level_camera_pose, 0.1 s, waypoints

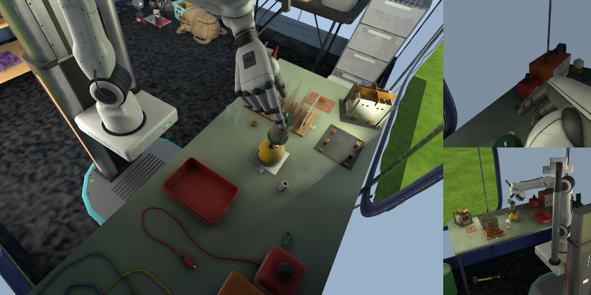R 205 442 485, 61 78 -14, -21 -1 -98, 79, tips 21 -2 177, 21 134 179, 9 62 106, -14 57 94, -30 56 84. Base. Camera 684, 6 80 60, 100 -7 0
R551611371561578486479499402079t500500500i500500500m500500500r500500500l500500500 B500500500

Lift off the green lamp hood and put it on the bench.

R554615371561578486480499402066t500511500i500492499m500500499r500501499
